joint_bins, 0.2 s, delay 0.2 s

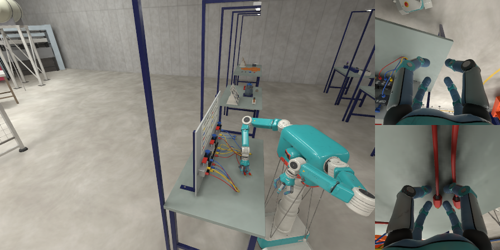R joints 67 60 -100 112 72 -43 -60, 370 -218 16, 3 25 -97, -66 73 17, 36, tips 0 -24 123, 25 0 123, 0 25 123, -25 0 123. L joints 85 82 -64 131 98 -84 13, 378 268 319, 20 -5 -98, -54 83 -15, 44, tips 0 28 123, 29 0 123, 0 -29 123, -29 0 123. Torso joints 483. Base. Camera 1036 988 1230, -11 -87 -48, -99 13 -2

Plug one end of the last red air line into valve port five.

128 127 128 127 128 128 128 70 128 130 128 127 128 128 128 125 127 131 128 128 128 128 128 128 128 128 128 89 128 128 128 128 128 128 128 128 128 128 128 128 128 128 128 128
